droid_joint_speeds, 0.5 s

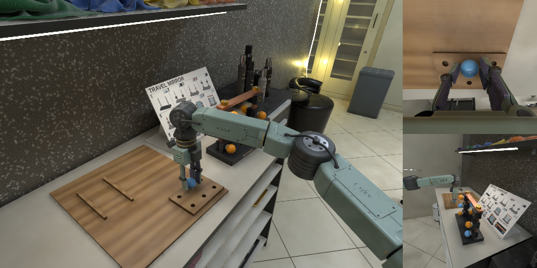R joints 38 101 -94 53 -78 98 18, 861 -137 49, -8 0 -100, -6 -100 1, 43. Torso joints 618. Base. Camera 445 393 625, 50 -71 -50, -81 -58 1

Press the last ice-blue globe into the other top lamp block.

[0.00, 0.04, 0.02, -0.02, 0.02, 0.04, -0.01, 0.79, 0.000, 0.000, 0.000, 0.000]
